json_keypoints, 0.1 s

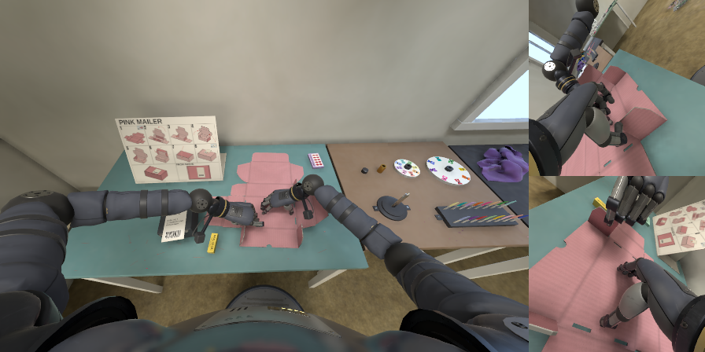R 465 -42 815, 1 2 -100, 3 100 2, 96, tips 14 -10 122, 21 106 124, 4 107 125, -12 107 121, -27 103 103. L 384 64 865, 15 -21 -97, 14 97 -19, 25, tips 15 -21 105, 16 -78 107, 6 -44 74, -10 -40 66, -22 -39 60. Base. Head 2 52. Camera 122 2 1498, 62 2 -79, 3 -100 0
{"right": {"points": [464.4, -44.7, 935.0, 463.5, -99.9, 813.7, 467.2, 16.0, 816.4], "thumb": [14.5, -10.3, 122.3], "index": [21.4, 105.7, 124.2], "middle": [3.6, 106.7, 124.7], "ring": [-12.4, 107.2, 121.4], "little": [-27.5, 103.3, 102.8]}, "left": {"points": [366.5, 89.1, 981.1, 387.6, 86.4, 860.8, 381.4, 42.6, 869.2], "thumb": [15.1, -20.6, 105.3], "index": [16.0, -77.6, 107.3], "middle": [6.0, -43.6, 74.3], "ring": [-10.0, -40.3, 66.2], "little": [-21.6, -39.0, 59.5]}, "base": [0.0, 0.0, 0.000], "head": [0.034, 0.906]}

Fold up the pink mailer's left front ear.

{"right": {"points": [464.5, -45.2, 924.0, 462.1, -98.5, 804.1, 465.3, 8.0, 804.0], "thumb": [15.3, -7.5, 123.1], "index": [20.9, 105.9, 124.3], "middle": [3.9, 100.4, 126.5], "ring": [-12.5, 107.4, 121.3], "little": [-27.7, 105.0, 102.5]}, "left": {"points": [367.6, 69.8, 963.9, 388.6, 68.2, 843.2, 381.8, 20.6, 852.6], "thumb": [16.1, -15.6, 106.3], "index": [16.1, -77.5, 107.1], "middle": [6.0, -43.3, 74.2], "ring": [-10.1, -40.5, 65.9], "little": [-21.2, -38.3, 59.5]}, "base": [0.0, 0.0, 0.001], "head": [0.032, 0.906]}
